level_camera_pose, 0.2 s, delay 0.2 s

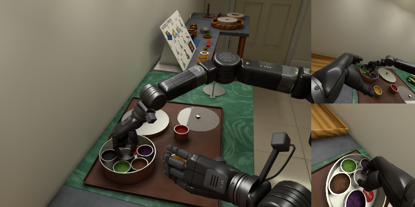R -111 623 649, 2 98 -17, -99 0 -13, 9, tips 15 30 124, 15 63 125, 6 44 74, -10 40 66, -21 39 59. L 84 416 422, -9 50 86, 97 24 -4, 96, tips 15 12 123, 21 -106 124, 4 -106 125, -13 -107 122, -28 -104 102. Camera 676, -1 54 84, 100 1 0
R472656412502598483401500487009t500500500i500500500m500500500r500500500l500500500 L521604356491550586597524496096t500500500i500500500m500500500r500500500l500500500

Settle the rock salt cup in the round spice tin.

R473656412502598483401500487012t500498501i499504501r500501500 L521604355491550586597524496096
